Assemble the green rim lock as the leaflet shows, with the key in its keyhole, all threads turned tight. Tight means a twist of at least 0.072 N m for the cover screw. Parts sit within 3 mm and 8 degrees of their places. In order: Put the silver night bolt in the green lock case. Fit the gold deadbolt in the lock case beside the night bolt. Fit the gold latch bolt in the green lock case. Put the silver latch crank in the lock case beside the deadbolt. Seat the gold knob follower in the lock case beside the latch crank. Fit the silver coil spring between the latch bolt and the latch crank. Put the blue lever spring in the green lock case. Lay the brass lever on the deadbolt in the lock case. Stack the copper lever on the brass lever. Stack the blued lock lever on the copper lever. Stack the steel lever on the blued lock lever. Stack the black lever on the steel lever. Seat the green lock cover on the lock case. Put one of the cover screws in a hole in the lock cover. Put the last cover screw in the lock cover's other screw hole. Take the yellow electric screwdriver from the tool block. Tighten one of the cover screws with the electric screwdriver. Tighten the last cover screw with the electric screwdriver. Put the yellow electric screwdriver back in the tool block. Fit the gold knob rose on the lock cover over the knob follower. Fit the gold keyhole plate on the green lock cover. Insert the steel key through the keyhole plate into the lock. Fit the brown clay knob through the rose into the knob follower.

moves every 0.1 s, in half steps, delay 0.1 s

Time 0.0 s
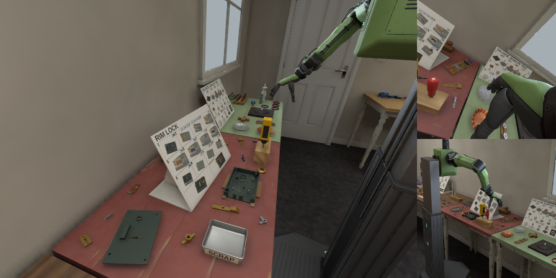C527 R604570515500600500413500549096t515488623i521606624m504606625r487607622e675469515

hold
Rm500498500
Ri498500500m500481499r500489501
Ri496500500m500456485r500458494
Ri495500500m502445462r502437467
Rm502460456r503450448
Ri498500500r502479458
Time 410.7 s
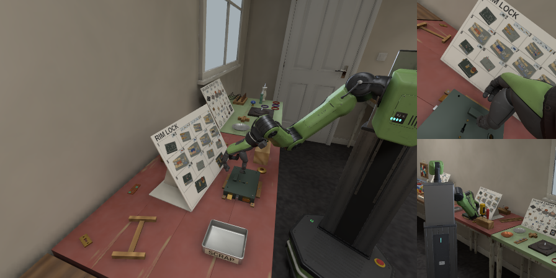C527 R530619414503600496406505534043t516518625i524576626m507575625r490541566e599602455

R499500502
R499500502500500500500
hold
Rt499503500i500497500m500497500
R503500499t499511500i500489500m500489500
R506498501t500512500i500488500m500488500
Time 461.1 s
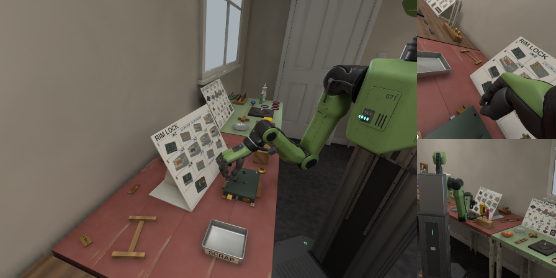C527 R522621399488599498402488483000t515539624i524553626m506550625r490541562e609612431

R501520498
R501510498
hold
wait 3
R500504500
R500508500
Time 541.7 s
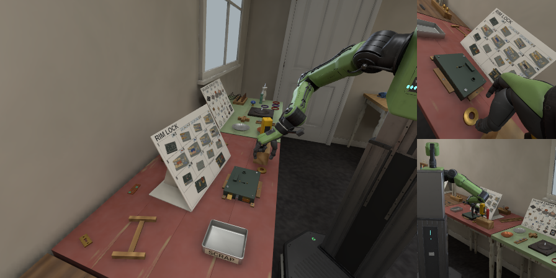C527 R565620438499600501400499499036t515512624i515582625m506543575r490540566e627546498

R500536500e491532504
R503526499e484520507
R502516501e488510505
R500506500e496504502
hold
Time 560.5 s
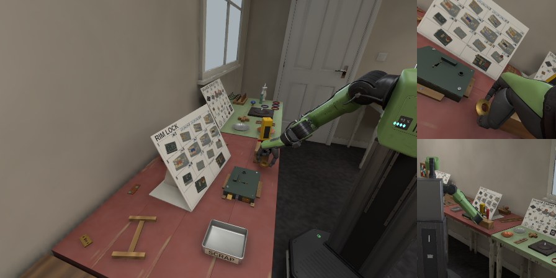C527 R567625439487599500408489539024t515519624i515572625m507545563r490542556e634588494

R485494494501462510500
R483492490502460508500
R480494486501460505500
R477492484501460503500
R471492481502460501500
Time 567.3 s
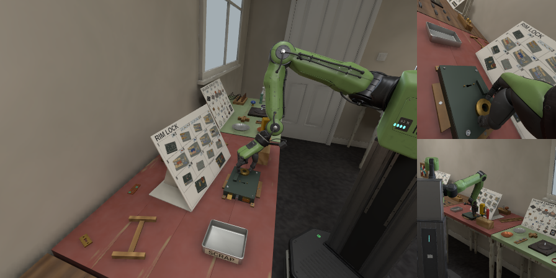C527 R542627423495600502404496472024t514520624i515572625m507545563r490542556e571513459

R499500502501502503500t500498500i500501500
Rt500496501i500502500
Rt500495501i500503500
Rt501493502i501505500m500499503r500499502
Rt502491502m500500506r500499505
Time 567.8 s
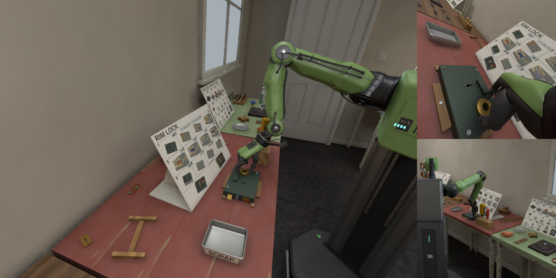C527 R543627423495600502404495473026t513520623i514577626m507545563r490542556e570513458

Rt502490502i500502500m500500506r500498507
Rt502489502m500500506r500498506
Rt503488502m500499505r500499505
Rt503487502m500499504
Rt503486502
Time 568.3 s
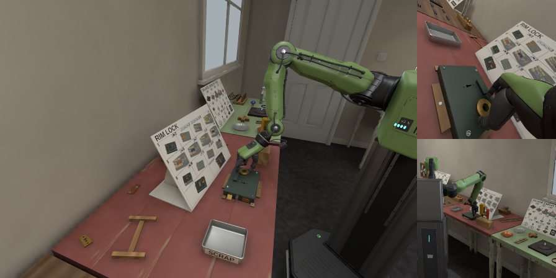C527 R542627423494600502404495473028t514518623i515579626m507543572r490540565e570513458

Rt503485502
Rt504485501
Rt504484501
R501496503t504483501e504496509
R492506502500500500500t505482501
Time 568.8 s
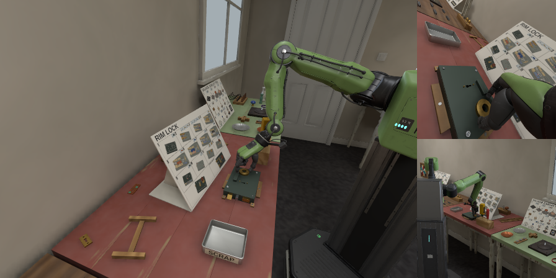C527 R542627423495600502404496473029t514518624i515579626m507543574r490540566e570513458

R493506500500500500500t505481501
hold
R499506502500500500500t505482501
hold
R492506502500500500500i501502500
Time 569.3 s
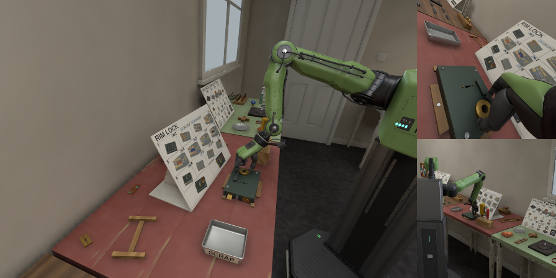C527 R541627423496600502404497473031t515514623i514577625m507543574r490540566e569513456

hold
Rt505485502i501505500
R503506502501500503500t505487502i501508501
Rt504489502i501510501
R505504503t504491502i501512501
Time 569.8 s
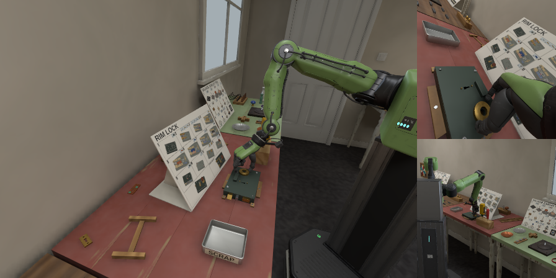C527 R540627423498600502404499473033t515509624i515572625m507543574r490540566e569513455

Rt504492502i501513501
R480516502499500497500t504493502i501514501
Rt504494502i501515501
Rt503499502i501520502
R479520500500500496500t502507502i500528503
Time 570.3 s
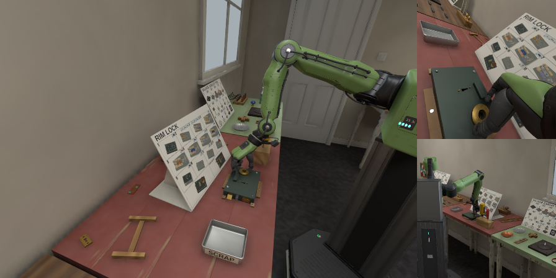C527 R536628422502600500404502473040t517498624i517563621m507543574r490540566e568513452

Rt502514503i500534504
Rt501525503i499540507
R483516502499500497500t499535504i498546509
Rt498541503i497548509
Rt500547503i497551510
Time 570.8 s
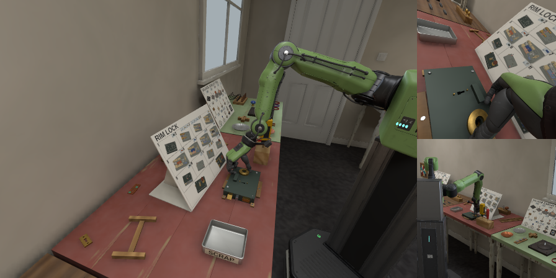C527 R533631422512599499405512472051t520482620i519552611m507543574r490540566e567514450

R482516499500500496500t497551501i496553510
Rt498551501i496553509
Rt495550501i495553509
R483514497499500497500t501547501i495551508
Rt498546501
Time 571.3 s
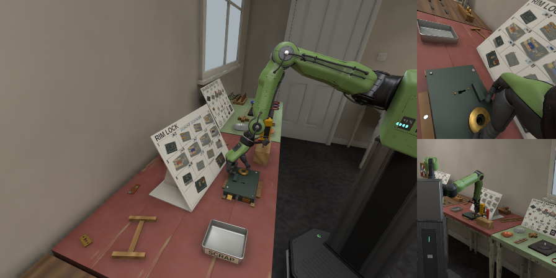C527 R534630422514599497405513472045t513491621i519559613m507543574r490540566e568513451

Rt502543501
R488510498501500498500t501541500 B500500500
Rt506539501
Rt504537500
Rt505534500i497542507
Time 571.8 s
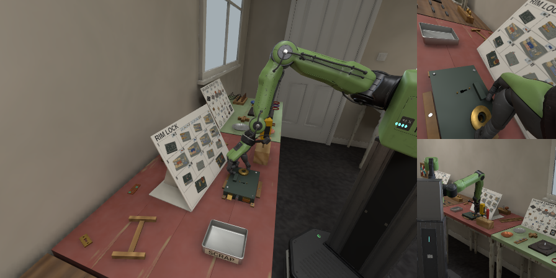C527 R535629422515599495405513472042t512497623i517565615m507543574r490540566e569513454

R485514498504498500500t505509503i498518511
R493510500504498505500t504509503i498508510m500500498r500501498
R505508503504496509500t503513502i499503508m500500497r500500497
R522506506506494510500i499506505m500500497r500500497
R534498508506494513500m500500497r500500497
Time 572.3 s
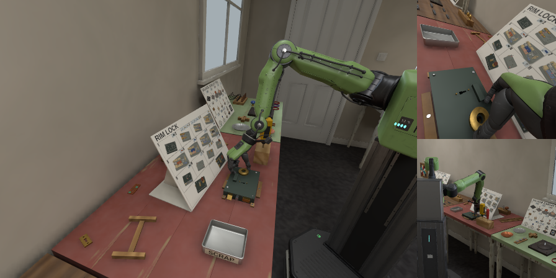C527 R535628422508600497405507470042t513496624i517562621m507543571r490540563e570512458

R539494508506494513500t502514501i500500501m500500497r500500497
R541486505505496515500t501510500i500494500m500500497r500500497
R540474502504496516500t501507499i499500500m500500497r500501497
R538472501504494514500t500503499i499511501m500500506r500500506
R522474501501490510500r500499506
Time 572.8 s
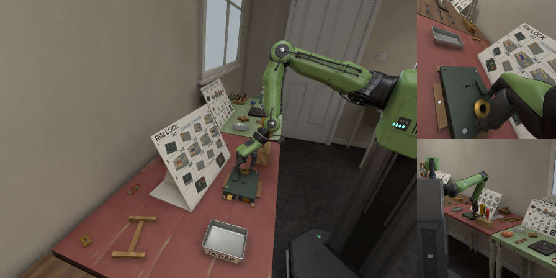C527 R544623423495600501406495466026t515515625i515567624m507543567r490541559e576513470

R509478501500486507500r500500506
R504480498499486506500i500502500r500500502
R503484495497488505500
R502490497
hold
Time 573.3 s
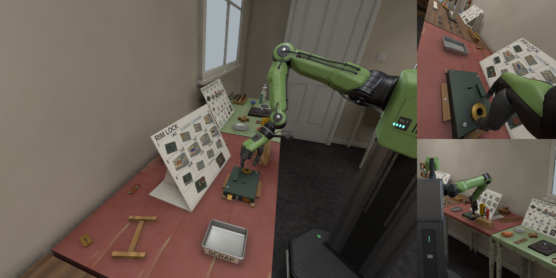C527 R546618423489599499411490456032t515514624i515579626m507543574r490540566e582515480

hold
hold
hold
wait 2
R500504500500502500500
R499508502499506497500
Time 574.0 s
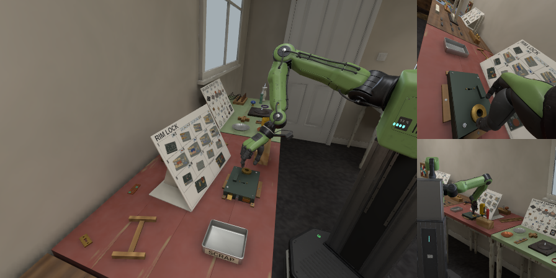C527 R546618423489599499411490456032t515514624i515579626m507543574r490540566e582516481

R498510503497510494500
R495510504497512494500
R495510504496512495500
R496512502496512495500
R498512503497512498500
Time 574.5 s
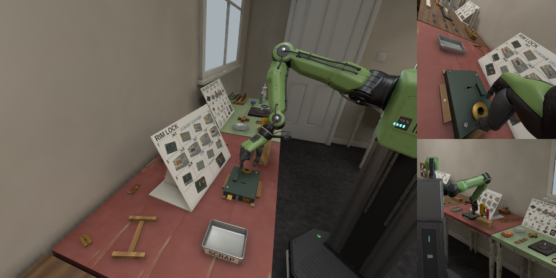C527 R546621424493600497407493465032t515514624i515579626m507543574r490540566e579514476

R498512503498514499500
R498512503499514497500
R496510502499512497500
R498510503499510497500
R498512503498510499500
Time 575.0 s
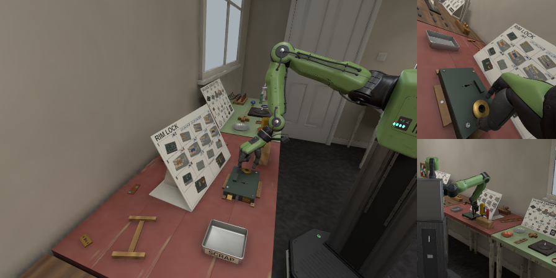C527 R545624425495600496403494477032t515514624i515579626m507543574r490540566e576514470

R498512503498510499500
R496510500
R492508498
R490504497
R489502496
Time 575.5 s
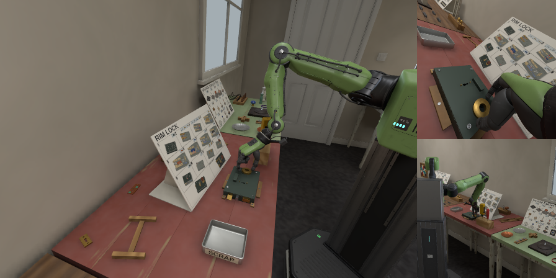C527 R544626425496600496402495481032t515514624i515579626m507543574r490540566e573514465

R489500496
R490500497
R490500497
R492500498
hold
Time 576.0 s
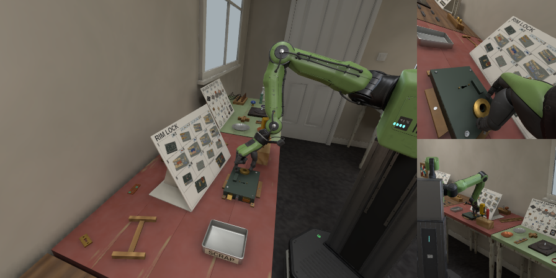C527 R541626424496600496402495481032t515514624i515579626m507543574r490540566e572513462

R498500499498500499500
hold
R500500500
hold
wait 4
R500498500
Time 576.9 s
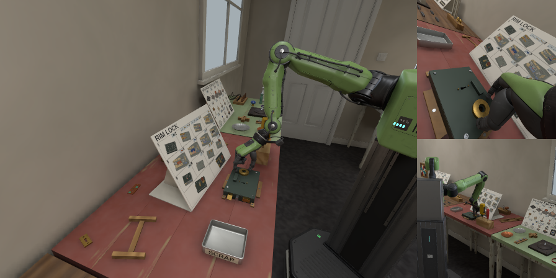C527 R541626424496600496402496481032t515514624i515579626m507543574r490540566e572513463

hold
hold
R503498499
R504494500499498502500
R506486501500498504500
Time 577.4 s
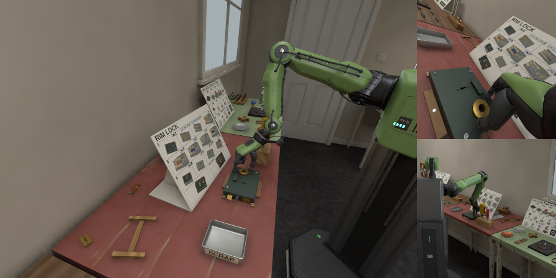C527 R541625424496600495402495481032t515514624i515579626m507543574r490540566e573513464

R506478501499496506500
R504474500498494508500
R505472499498492508500
R505474499499490509500
R506476497500490507500
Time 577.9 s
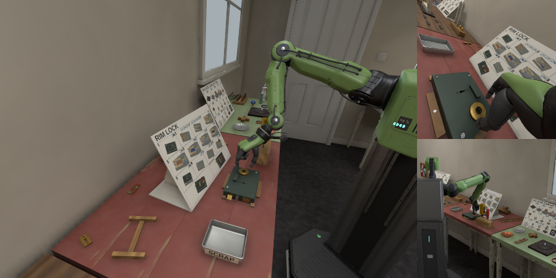C527 R542618424490599494404488475032t515514624i515579626m507543574r490540566e578513474

R502486497501494505500
R501494498
hold
hold
R500500500
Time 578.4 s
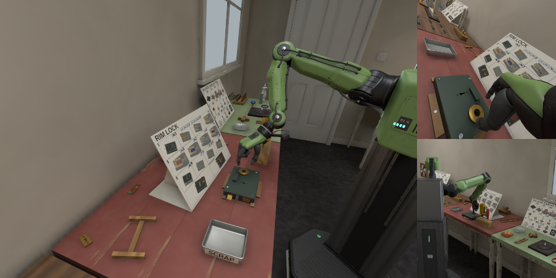C527 R543617424488599494405487473032t515514624i515579626m507543574r490540566e580513477

hold
Rt500499500i500501500
Rt500494501i500508501
Rt500486501i500518500
Rt500483500i500519499
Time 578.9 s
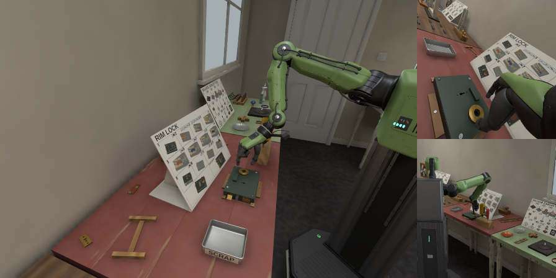C527 R542617424488599494405487473043t515508625i515588626m507543574r490540566e580513477

Rt500483499i500517498
Rt500488498
Rt500491498i500505499
hold
hold
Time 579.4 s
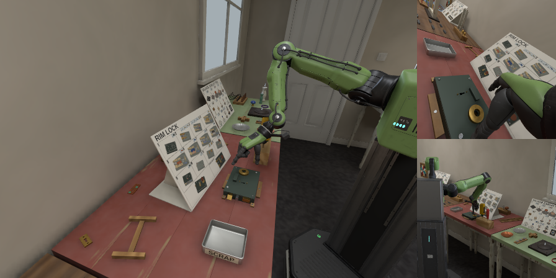C527 R542617424488599494405487473072t515487623i515605624m507543574r490540566e580513477

hold
R498500499498498499500t500512502i500492502
R494502499497496498500i500489502
R487502499496494495500t500513501i500488501
R482502499494490494500t500509496i500489494
R473500503492486491500t500509491i500490490
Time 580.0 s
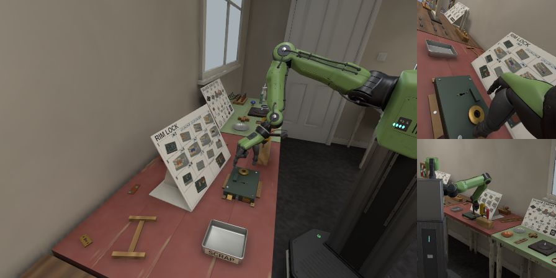C527 R540618424491599491406489469048t515503624i515590625m507543574r490540566e581514479

R466498508489482487500t500511484i501488483
R460492514486480488500t500509485i501489487
R458486522486478488500t501512491i501490493
R459482532485476489500t501512496i501491498
R463476541483476490500i501495500
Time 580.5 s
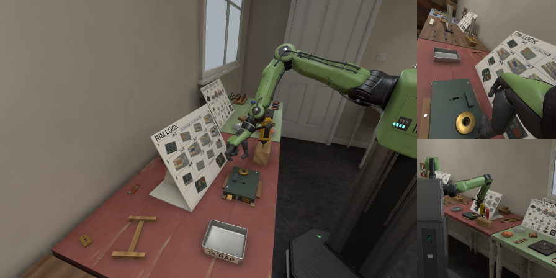C527 R530615428506598479413495451019t516523607i517570608m507543574r490540566e585516484

R467470550482478492500t501502499i501496500
R471466559483478493500t500499500i500498500
R475462571484480496500
R481460581484480496500
R488460594483482497500t500502499i500497499m500500499r500500499
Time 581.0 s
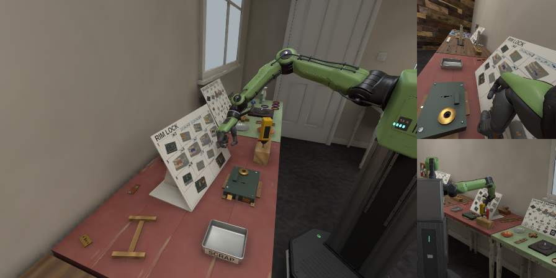C527 R524606443515593468422491438017t516523607i517568608m507543574r490540566e590522491

R496460604485486498500t501503500i500499500m499500500r500501500
R505464609487490499500t500502500i500498500r500501500
R511466610491492499500i500501500m500500501r500500501
R520472610493496500500t500501500
R524478611495500501500
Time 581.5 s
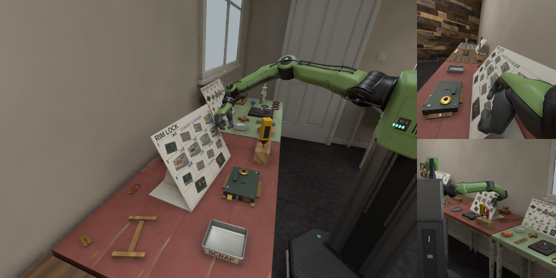C527 R525597471518589459427484433014t517526606i517567607m506543574r490540566e595529496

R526482612497506501500
R529486611502508501500
R531492610504512500500
R535496608506516501500
R535500608509520501500
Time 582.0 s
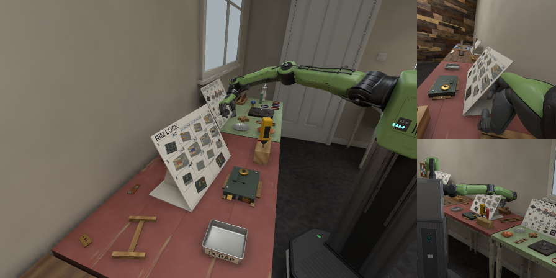C527 R531594500513590458422483440013t517527606i517567607m506543574r490540566e599536499

R537504609514524499500
R535504608517526498500
R533504607521528500500
R532504606523530500500
R531504603523532500500
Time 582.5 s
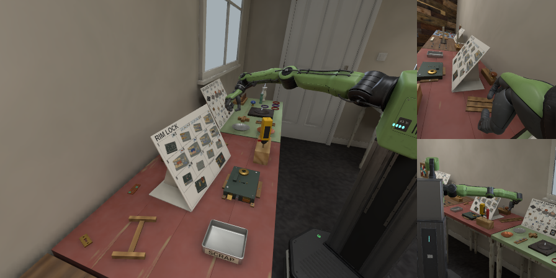C527 R540595528504595469410490457013t517527606i517567607m506543574r490540566e603541502

R528502597523532500500
R524500590523530500500
R520498574522524499500
R514496556517518498500
R507498532512510500500
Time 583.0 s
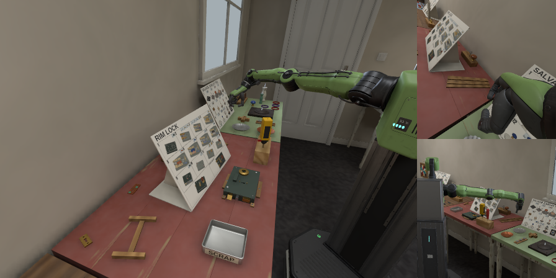C527 R545595549499599487402496478013t517527606i517567607m506543574r490540566e605543503

R503500511504504500500
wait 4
R498500499
hold
hold
hold
B502500503
B508500510
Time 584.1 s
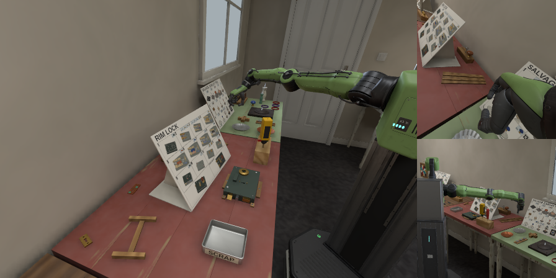C527 R545595551498599489402496480013t517527606i517567607m506543574r490540566e605543503

B518500522
R494500494 B528501534
B537502546
R492500493 B544502555
B552503562
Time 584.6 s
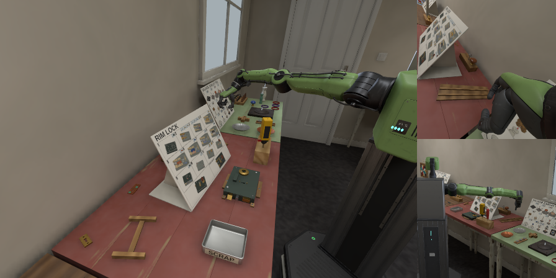C527 R514596524500599488406496468014t517527606i517567607m506543574r490540566e580543484

B558504570
R499498495 B563504577
B565505580
R500498496 B568505583
B569506584
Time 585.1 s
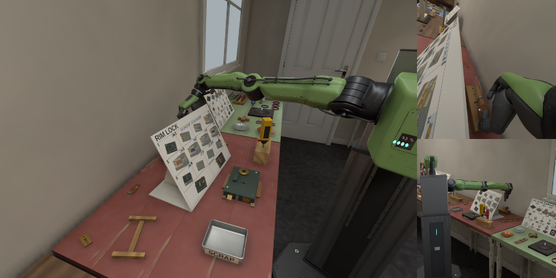C527 R465596463503599489416496445014t517527606i517567607m506543574r490540566e534543435

B568505582
B566505579
B561505573
R505496503 B556504568
B550503560
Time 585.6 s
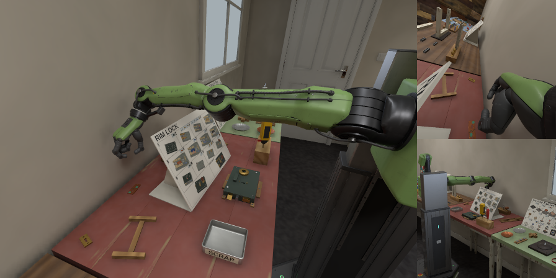C527 R426596372506599490437497423014t517527606i517567607m506543574r490540566e503543374

B543503550
R502498504 B535502542
R502498504 B525502530
R503498506 B516501517
hold
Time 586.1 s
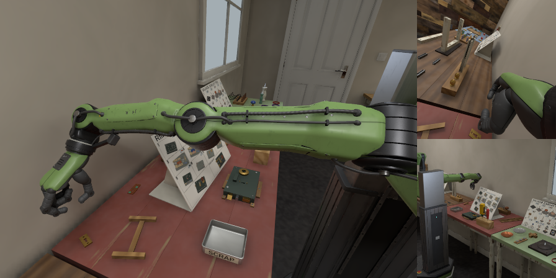C527 R418596329507599492448497415014t517527606i517567607m506543574r490540566e494543342

R501500510
hold
R502498501
hold
hold
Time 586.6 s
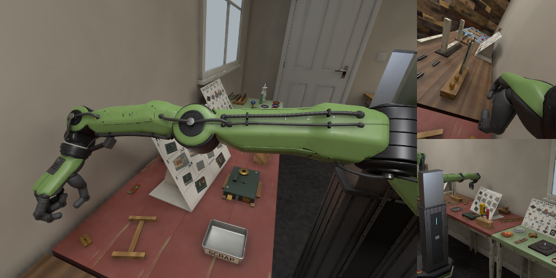C527 R419596331507599491448496415014t517527606i517567607m506543574r490540566e494543342

hold
hold
R500500500 B500500500
R501510498e500512500
R500528500e500528500
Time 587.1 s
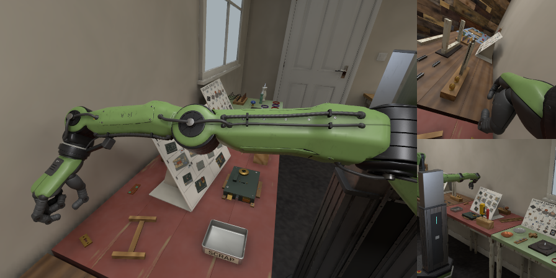C527 R418596330507599491448496415014t517527606i517567607m506543574r490540566e494544341

R500544500e500542500
R500554500e501548503
R500554500e501548503
R502548501e502546501
R502538501e500542500
